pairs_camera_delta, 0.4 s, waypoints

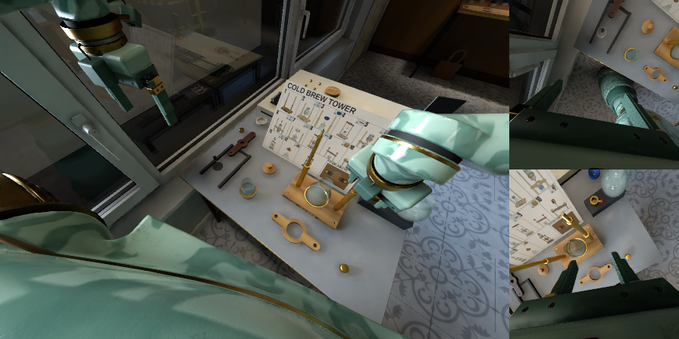R 251 47 380, 29 35 89, 54 71 -46, 62. L -227 -123 359, 0 55 83, 92 32 -21, 110. Base. Head 22 57. Camera 630, 0 -55 -84

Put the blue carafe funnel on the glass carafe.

R: position x=+143 y=+12 z=-78 rotation rx=-5.2 ry=+2.5 rz=+21.9 | L: position x=+1 y=+0 z=+0 rotation rx=+0.1 ry=-0.1 rz=+0.0
